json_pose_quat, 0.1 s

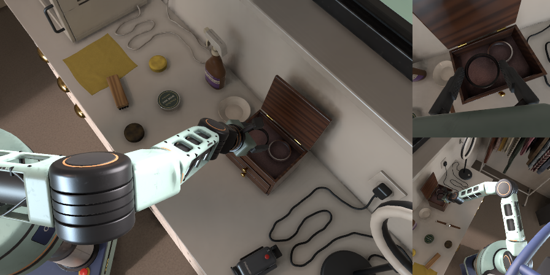R 674 280 161, 56 43 -71, 62 -79 0, 67. Camera 574 -168 1066, -4 43 -90, 99 12 1
{"arm": {"position": [0.674, 0.280, 0.161], "rotation": [0.123, -0.873, -0.303, -0.362], "gripper": 0.067}}

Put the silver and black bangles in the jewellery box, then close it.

{"arm": {"position": [0.675, 0.281, 0.138], "gripper": 0.057}}
